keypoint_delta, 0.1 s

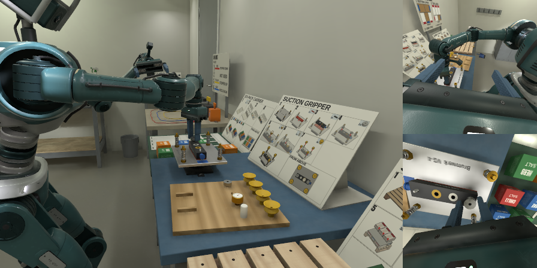R -27 278 1002, 1 100 -1, -61 1 79, 34. L -200 36 1119, 30 22 -93, -95 14 -28, 110. Base. Camera 386, 0 26 97, 100 -1 0

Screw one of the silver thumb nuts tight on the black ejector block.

R500500500497500516503500484 B500500500
